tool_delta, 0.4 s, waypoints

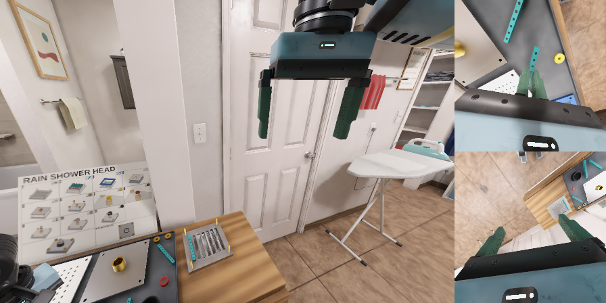R 117 56 234, 0 100 0, -100 0 3, 110. L -410 475 168, 0 100 1, -38 0 -93, 8. Base. Camera 543, 0 36 93, 100 0 0

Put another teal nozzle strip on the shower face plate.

R499500500 L580366484499500536492
